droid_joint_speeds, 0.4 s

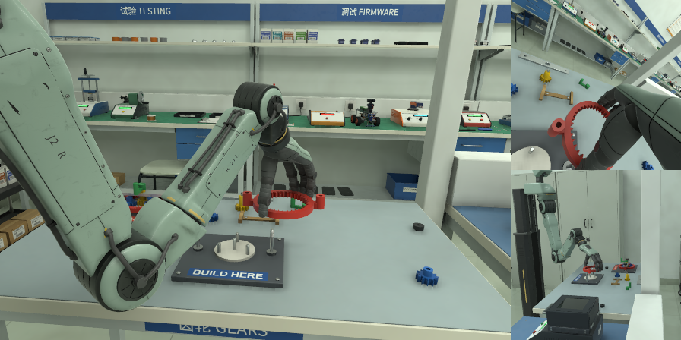R joints 39 13 121 6 -95 -6, 510 -302 121, 3 -1 -100, 86 -51 3, 115, tips 19 -19 145, 27 130 147, 6 130 148, -15 124 146. Torso joints 613. Base. Camera -249 -301 415, 96 8 -29, 8 -100 2

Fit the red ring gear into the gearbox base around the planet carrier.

[-0.28, -0.45, 0.51, -0.17, -0.05, 0.21, 0.01, 0.000, 0.000, 0.000, 0.000, 0.000, 0.000, 0.000, 0.000, 0.000, 0.000, 0.000, 0.000, 0.000, 0.000, 0.000, 0.000]
